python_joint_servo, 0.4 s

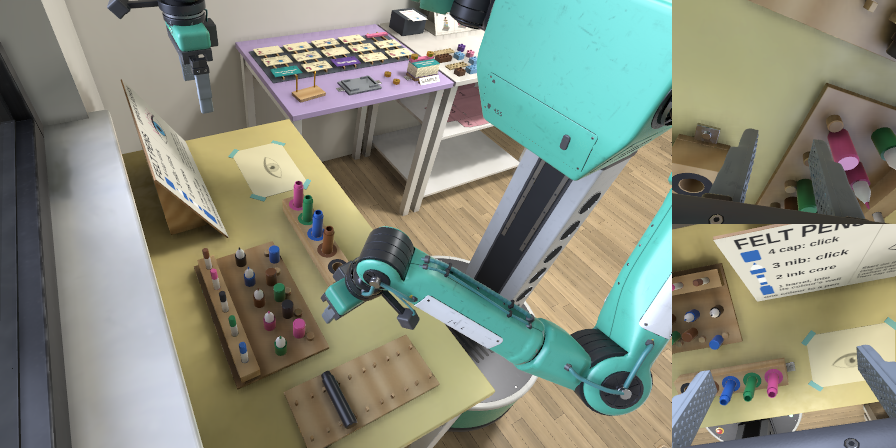R joints 95 53 -86 90 93 -97 41, 635 -355 343, 0 0 -100, -8 -100 0, 110. L joints 32 17 -47 101 40 -92 150, 545 25 68, 13 -26 -96, 99 13 9, 40. Torso joints 662. Base. Camera 812 344 733, -41 -55 -72, -85 53 8
right.servo_j([1.656, 0.928, -1.509, 1.569, 1.615, -1.699, 0.723])
right.gripper.move(0.110)
left.servo_j([0.565, 0.300, -0.828, 1.761, 0.698, -1.609, 2.613])
left.gripper.move(0.040)
torso.move(0.662)
base.move(0.000, 0.000, 0.000)

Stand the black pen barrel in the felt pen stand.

left.servo_j([0.714, 0.268, -0.928, 1.598, 0.664, -1.795, 2.518])
